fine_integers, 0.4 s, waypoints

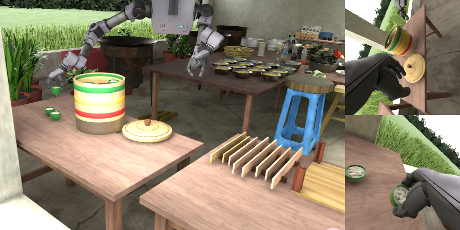R 267 -745 123, 0 -1 -100, 23 -97 1, 53, tips 15 12 125, 23 79 126, 5 79 125, -12 41 58, -27 38 53. L 535 130 321, 35 0 -94, 0 100 0, 32, tips 15 -23 124, 23 -70 125, 5 -70 126, -11 -40 66, -27 -37 59. Base. Camera 2255 -88 711, -94 5 -35, 4 100 5
26676,-74480,12288,31134,3610,53,5260,1470,1156,12458,2339,7905,12556,500,7926,12524,-1155,4092,5800,-2727,3812,5342,53545,13034,32112,-59,27829,-61,3224,1492,-2302,12441,2258,-7040,12530,500,-7012,12576,-1133,-4040,6619,-2700,-3741,5940,0,0,0

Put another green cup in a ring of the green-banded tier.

34405,-71411,18144,31062,4495,78,3813,1597,3033,12251,2243,7044,12459,500,6946,12323,-1161,4234,5602,-2738,3953,5118,53561,13024,32081,-11,27940,-8,3203,1518,-2345,12429,2273,-7043,12528,500,-6963,12573,-1135,-4039,6629,-2729,-3733,5875,-40,13,5
